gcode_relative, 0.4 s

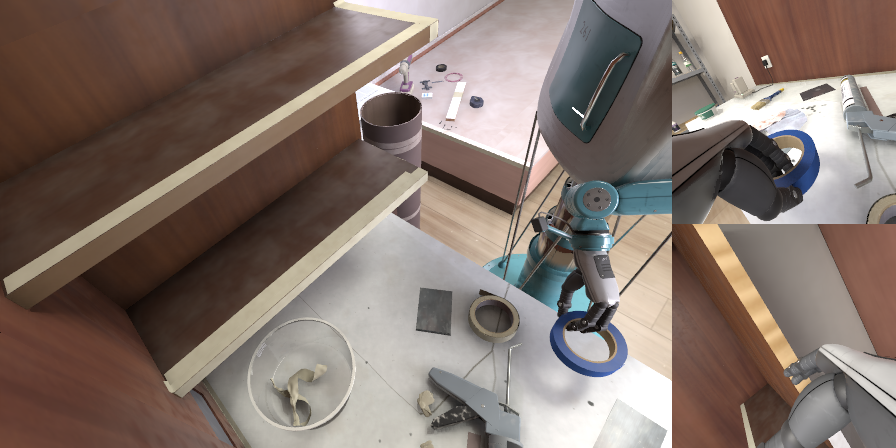R 437 -126 831, 10 95 -28, 100 -9 4, 96, tips 15 -12 123, 21 106 124, 4 106 125. L 184 336 91, 31 23 -92, 31 -94 -13, 11, tips 15 -35 124, 22 -61 125, 5 -60 125. Camera 502 651 777, 14 -65 -75, -99 -3 -16

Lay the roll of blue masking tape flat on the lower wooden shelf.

T1 G91 G1 X0.6 Y-1.0 Z36.7
T2 G91 G1 X0.2 Y0.2 Z37.0 A0.0 B0.0 C0.0 S0.0
